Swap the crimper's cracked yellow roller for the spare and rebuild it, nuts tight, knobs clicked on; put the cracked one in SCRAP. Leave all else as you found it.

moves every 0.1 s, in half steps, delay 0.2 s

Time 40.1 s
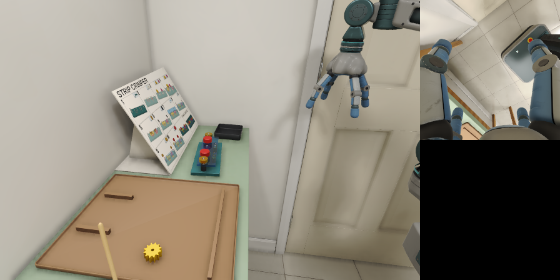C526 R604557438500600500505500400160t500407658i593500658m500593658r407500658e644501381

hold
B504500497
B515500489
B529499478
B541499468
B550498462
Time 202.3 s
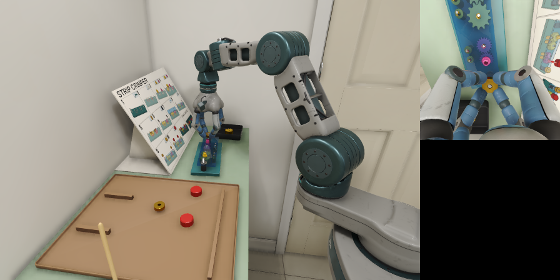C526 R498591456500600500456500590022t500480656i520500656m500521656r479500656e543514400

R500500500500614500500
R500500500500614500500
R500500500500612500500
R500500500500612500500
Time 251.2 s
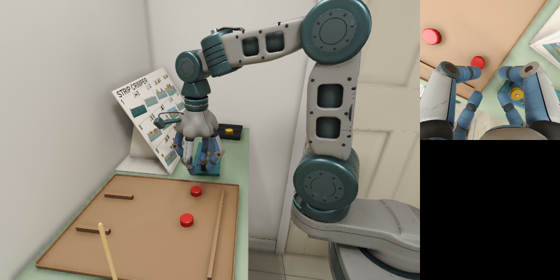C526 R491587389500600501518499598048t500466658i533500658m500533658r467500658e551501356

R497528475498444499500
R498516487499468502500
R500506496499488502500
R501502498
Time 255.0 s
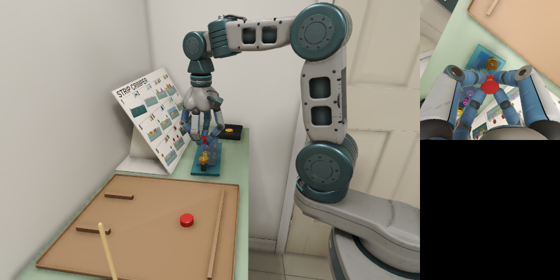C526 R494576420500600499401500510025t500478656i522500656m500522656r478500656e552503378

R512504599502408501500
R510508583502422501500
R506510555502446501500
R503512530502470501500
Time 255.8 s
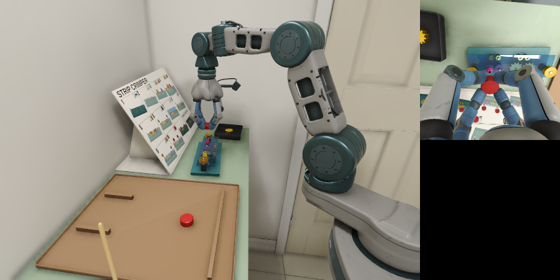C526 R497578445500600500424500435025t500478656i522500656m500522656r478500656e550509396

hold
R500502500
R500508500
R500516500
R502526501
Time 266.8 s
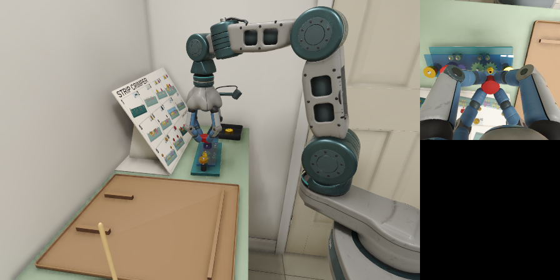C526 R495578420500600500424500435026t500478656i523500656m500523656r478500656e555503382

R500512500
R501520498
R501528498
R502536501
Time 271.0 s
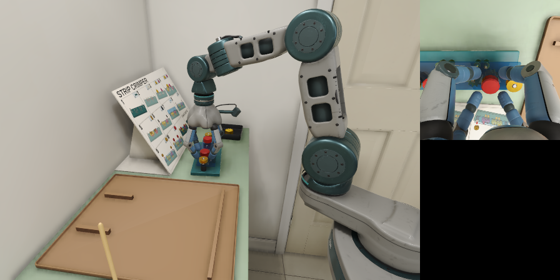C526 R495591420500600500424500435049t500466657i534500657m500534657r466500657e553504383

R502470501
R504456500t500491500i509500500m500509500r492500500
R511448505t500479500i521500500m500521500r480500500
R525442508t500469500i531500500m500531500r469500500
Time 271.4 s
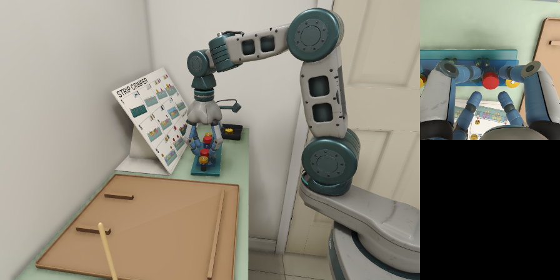C526 R495587421500600500424500435050t500466657i535500657m500535657r465500658e554504383

R550440519t500464500i537500500m500537500r463500500
R569440526t500463500i539500500m500539500r460500500
R580442530t500474500i531500499m500530499r469500499
R582444531t500485500m500518499
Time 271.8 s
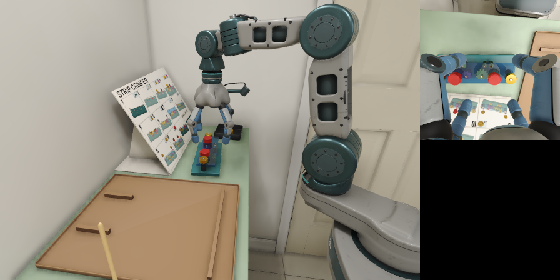C526 R505573424500600500424500435134t500422658i575500659m500575658r425500659e563502381

R575446527t500494500i507500499
R559452522
R537462513
R517476506
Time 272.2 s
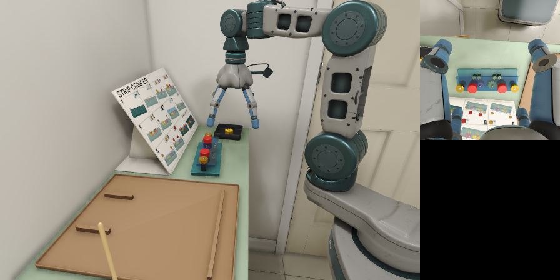C526 R520561430499600500424500435160t500406658i593500658m500593657r406500657e572501379

R503488502
R501496503
R500500500
hold
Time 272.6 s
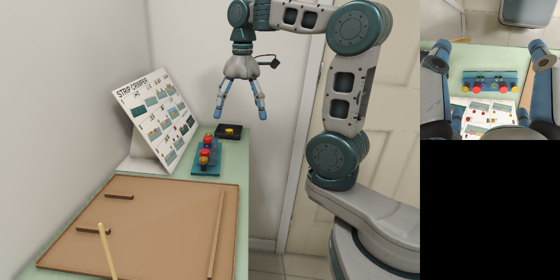C526 R523558431500600500424500435160t500406658i593500658m500593657r406500657e573501379

hold
hold
hold
R497500501
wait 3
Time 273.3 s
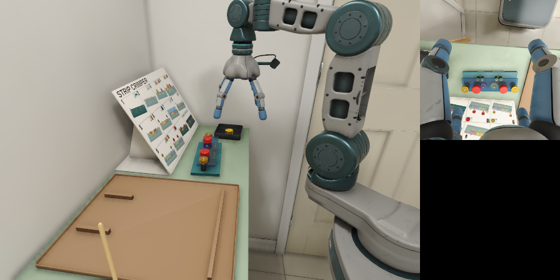C526 R523558431500600500424500435160t500406658i593500658m500593657r406500657e573501380

hold
hold
hold
hold
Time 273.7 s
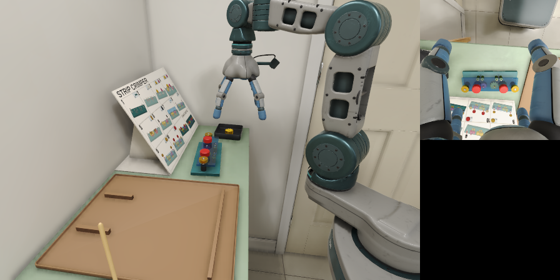C526 R522558431500600500424500435160t500406658i593500658m500593657r406500657e573501380

hold
hold
hold
hold
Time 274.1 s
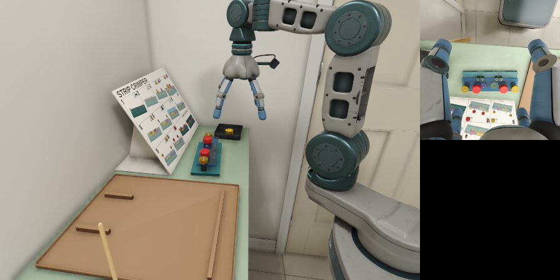C526 R522558431500600500424500435160t500406658i593500658m500593657r406500657e573501380

done
